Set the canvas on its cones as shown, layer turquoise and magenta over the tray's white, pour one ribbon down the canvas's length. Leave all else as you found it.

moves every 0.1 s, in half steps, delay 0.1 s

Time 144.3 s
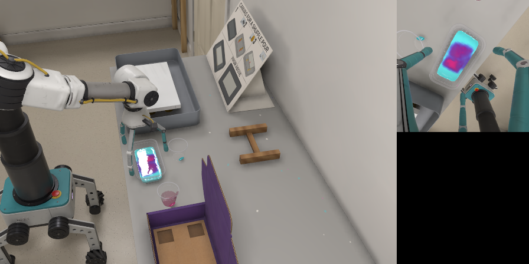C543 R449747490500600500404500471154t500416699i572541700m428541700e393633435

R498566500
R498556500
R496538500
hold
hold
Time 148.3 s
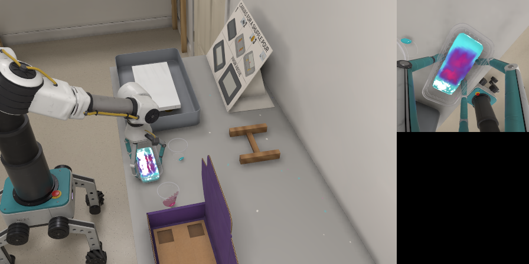C543 R449759490500600500404500471074t500446700i530522700m469522699e394638439

hold
R497472506
R497446514m499496500
R498420538502500500500e505466490
R497408568506502501500
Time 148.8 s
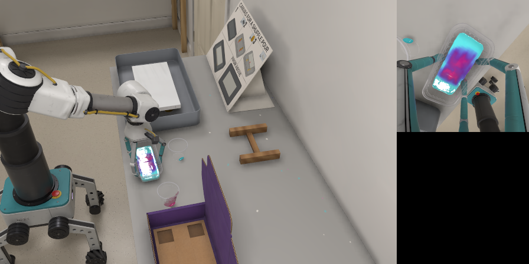C543 R450757490500600500404500471075t500445700i531523700m469523699e394637438

R497406600508502503500
R497414620510502503500
R496422634512502505500
R497432638512502503500
R497442644514502503500
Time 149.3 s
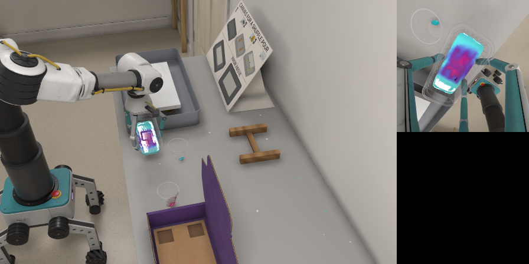C543 R449741507499600505404500472075t500445700i531523700m469523699e399632441

R497454646512502503500e547506567
R496464650514502503500e548510576
R498472653512502503500
R496480654514502503500
R496488654514502503500
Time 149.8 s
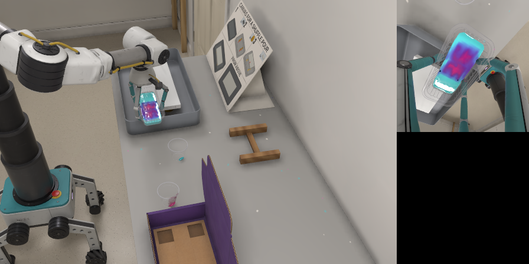C543 R450732536496599513404500473075t500445700i531523700m469523699e408633454

R496494654514502503500
R496496652514502503500
R496496650512502501500
R497496642512502501500
R497498622510502501500
